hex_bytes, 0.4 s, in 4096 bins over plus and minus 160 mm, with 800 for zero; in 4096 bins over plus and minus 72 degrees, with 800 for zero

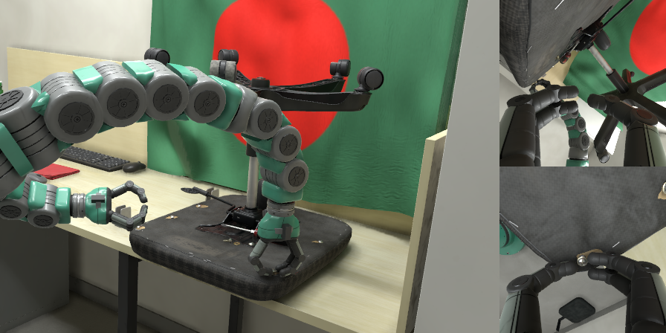R 93 525 1103, 0 100 0, 93 0 38, 12, tips 0 -15 129, 12 14 130, -12 14 130. L -223 439 1271, 98 -1 22, -16 -70 70, 11, tips 0 15 130, 12 -13 131, -12 -14 131. Camera 591, 2 25 97, 100 -7 0

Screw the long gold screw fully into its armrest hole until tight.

8248378008037FE286E6F80080080080080580D800800800800800800800800800E9E800800800800800800800800800
